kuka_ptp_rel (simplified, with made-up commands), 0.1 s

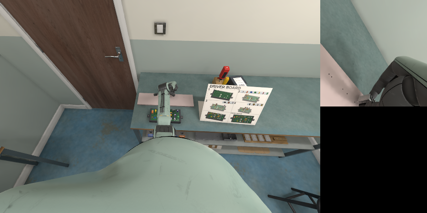R joints -12 29 60 -29 -50 6, 783 57 54, 11 -41 -91, 99 15 5, 0, tips 19 44 148, 21 71 150, 9 52 78, -13 50 70. Torso joints 752. Base. Camera 98 16 899, 52 12 -84, 23 -97 0

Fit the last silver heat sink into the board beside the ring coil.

PTP_REL {A1 -0.49, A2 -2.43, A3 5.23, A4 0.33, A5 -2.54, A6 -0.65}
GRIP(0.6)
SET_ring({ring_x 0.0, ring_y 0.8, ring_z -1.4})
